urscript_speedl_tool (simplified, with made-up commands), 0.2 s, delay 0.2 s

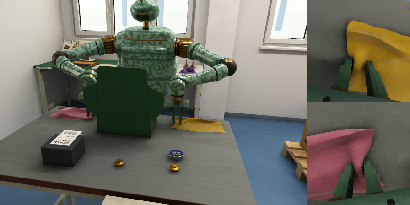R -340 503 1163, -4 100 0, 98 4 -18, 18. L 134 503 1086, 4 100 0, 99 -4 -12, 24. Base. Camera 1296, 1 34 94, 100 -2 0

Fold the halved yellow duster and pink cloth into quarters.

right: speedl(in_tool([0.000, -0.014, 0.001, 0.00, 0.02, 0.00]), a=5)
right: rq_move(223)
left: speedl(in_tool([0.001, 0.013, 0.000, -0.02, 0.01, -0.02]), a=5)
left: rq_move(237)
set_base([0.000, 0.000, 0.00])
